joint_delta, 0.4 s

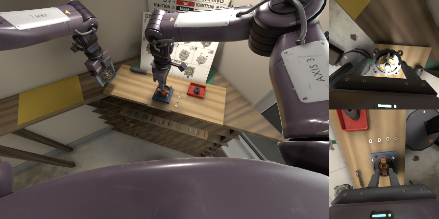R joints 104 8 -116 74 -71 20 89, 550 -35 99, 0 0 -100, -92 40 0, 26. L joints 107 22 -130 60 -68 30 14, 625 248 107, 0 0 -100, 91 -41 0, 98. Torso joints 755. Base. Camera 125 -5 589, 50 -5 -86, -9 -100 0

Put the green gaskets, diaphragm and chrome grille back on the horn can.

R520567485586519486454492 L501487531542493474551495 T501 B500500500
